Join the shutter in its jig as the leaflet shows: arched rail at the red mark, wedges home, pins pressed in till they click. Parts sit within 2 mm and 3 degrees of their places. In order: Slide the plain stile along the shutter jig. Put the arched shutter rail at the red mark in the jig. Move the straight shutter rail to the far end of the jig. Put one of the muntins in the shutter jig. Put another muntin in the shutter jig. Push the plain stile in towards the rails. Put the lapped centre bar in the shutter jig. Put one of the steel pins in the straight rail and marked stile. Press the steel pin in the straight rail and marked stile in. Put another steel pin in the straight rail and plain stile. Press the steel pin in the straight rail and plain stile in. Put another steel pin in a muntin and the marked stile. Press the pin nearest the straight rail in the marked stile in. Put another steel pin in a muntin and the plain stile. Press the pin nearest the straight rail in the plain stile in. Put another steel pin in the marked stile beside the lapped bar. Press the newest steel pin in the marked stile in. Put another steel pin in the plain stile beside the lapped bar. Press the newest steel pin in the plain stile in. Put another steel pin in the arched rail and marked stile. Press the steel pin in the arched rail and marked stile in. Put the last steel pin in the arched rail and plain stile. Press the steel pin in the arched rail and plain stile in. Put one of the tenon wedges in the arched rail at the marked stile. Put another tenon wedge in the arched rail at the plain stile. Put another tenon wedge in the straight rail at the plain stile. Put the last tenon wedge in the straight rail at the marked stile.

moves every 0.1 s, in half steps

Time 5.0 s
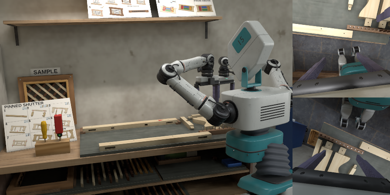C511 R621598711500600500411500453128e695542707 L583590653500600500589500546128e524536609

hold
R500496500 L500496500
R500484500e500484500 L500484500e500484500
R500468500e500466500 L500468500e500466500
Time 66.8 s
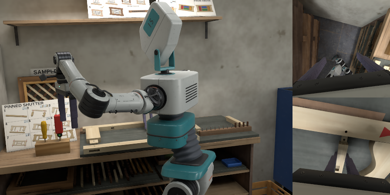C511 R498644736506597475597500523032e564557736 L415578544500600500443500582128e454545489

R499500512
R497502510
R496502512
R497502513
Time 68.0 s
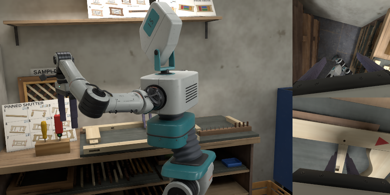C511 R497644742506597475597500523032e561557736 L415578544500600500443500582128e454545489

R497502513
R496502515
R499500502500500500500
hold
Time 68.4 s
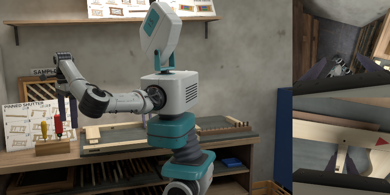C511 R497644742506596474597500522032e560557736 L415578544500600500443500582128e454545489

hold
hold
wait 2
R500500503502500501500
R500502503502500501516
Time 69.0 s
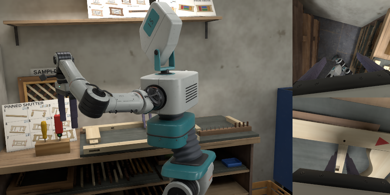C511 R497644742506596474597500522032e560557736 L415578544500600500443500582128e454545489

hold
hold
hold
hold
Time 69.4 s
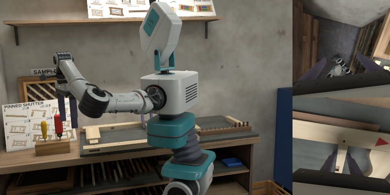C511 R497644743506596474597500522048e561557736 L415578544500600500443500582128e454545489

hold
hold
hold
R498490499
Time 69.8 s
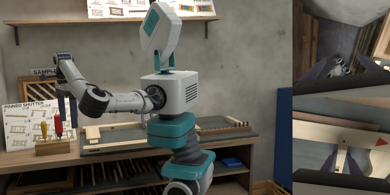C511 R497644743506597475597500522048e561557736 L415578544500600500443500582128e454545489

R500476500
R501462498
R506454499
R530462500503500500500
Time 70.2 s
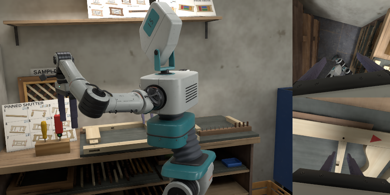C511 R498636742506597475597500522048e563556736 L415578544500600500443500582128e454545489

R558474504506500502500
R586486506509500502500
R606496507510502500500
R616502507510502500500
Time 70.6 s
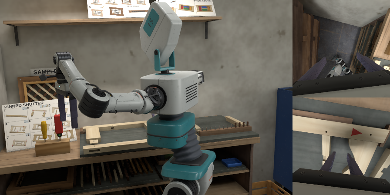C511 R518633744504598482598500521048e582558731 L415578544500600500443500582128e454545489

R618504508510502503500
R619508506510502503500e604526431
R621508508512502501500e596530422
R619506506510502500500e584526418
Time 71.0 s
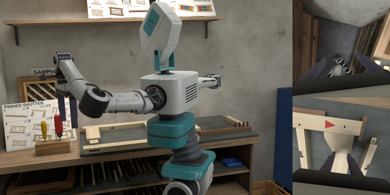C511 R544635745501600491598501520048e606563716 L415578544500600500443500582128e454545489

R615506505510502500500
R604506507510502500500
R591506507509502502500
R572504505507502501500e531510443
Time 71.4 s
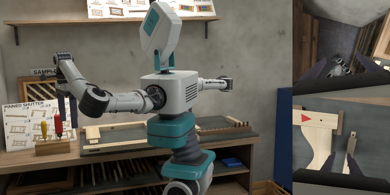C511 R566636747499600498598501518048e620565698 L415578544500600500443500582128e454545489

R556504503506500499500
R537502501503500500500
R524502501
hold
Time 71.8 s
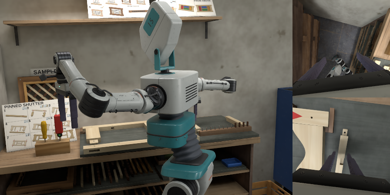C511 R574636747499600500598501518048e623566690 L415578544500600500443500582128e454544489

R502500501
hold
hold
hold
R500508500
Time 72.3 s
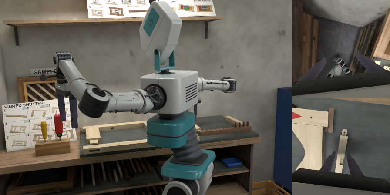C511 R574637747500600500598500518048e623566691 L415578544500600500443500582128e454544489

R500520500
R500530500
R500536500
R500530500e500508500
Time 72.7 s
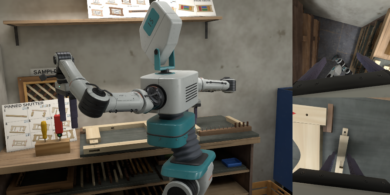C511 R574643747500600500598500518048e623567691 L415578544500600500443500582128e454544489

R500518500e501508498
R500508500e500504500
Re501500498
hold
R500500500500502500460
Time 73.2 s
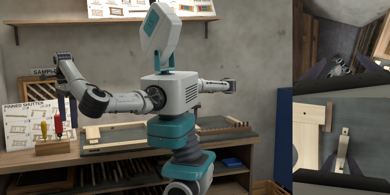C511 R574645747500600500598500518048e623568691 L415578544500600500443500582128e454545489

R500500500500502500460
R500500500501500498460
hold
R500500500500500500460
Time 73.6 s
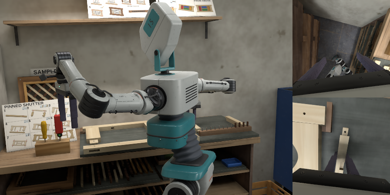C511 R574645747500600501598500518031e623567691 L415578544500600500443500582128e454545489

R500500500
hold
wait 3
R500488500
R498474499
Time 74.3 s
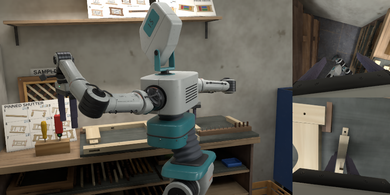C511 R574644747500600501598500518032e623567691 L415578544500600500443500582128e454545489

R494460498
R484452495e499496504
R453460489e488504521
R422474483500498500500
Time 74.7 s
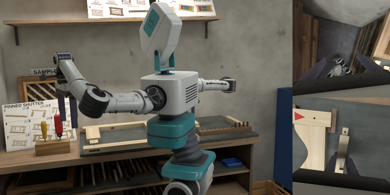C511 R569635746500600501598500517032e622567693 L415578544500600500443500582128e454545489

R397486476
R381492471
R373496468499498502500e441494583
R373498468e425492586
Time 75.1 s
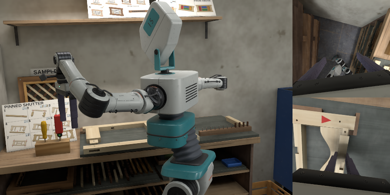C511 R544633740500600501598499519032e612564709 L415578544500600500443500582128e454545489

R372498469
R372498469499498502500
R372498469
R372498469
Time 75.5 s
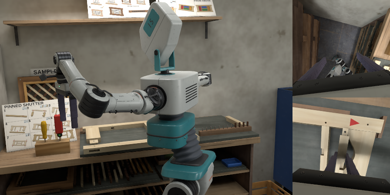C511 R515633733500600500598500520032e590559727 L415578544500600500443500582128e454545489

R372498469
R372498469500498503500e371474536
R374498470e370472524
R374498470
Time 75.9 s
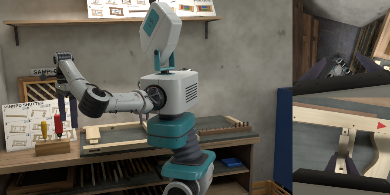C511 R487633726500600501598500521032e561553736 L415578544500600500443500582128e454545489

R372498469502498501500
R374498470
R380498472499498502500
R392500477
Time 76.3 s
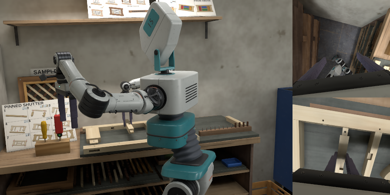C511 R460633719501600501598499522032e532552733 L415578544500600500443500582128e454545489

R412504480
R428508485
R445516490500498503500
R458524493
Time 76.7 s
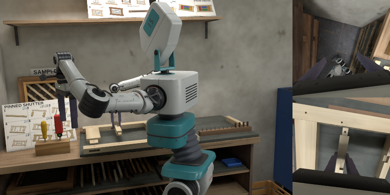C511 R444635715501600501597499522032e516554727 L415578544500600500443500582128e454545489

R477536497
R493542499
R499536502e496510499
R500524503
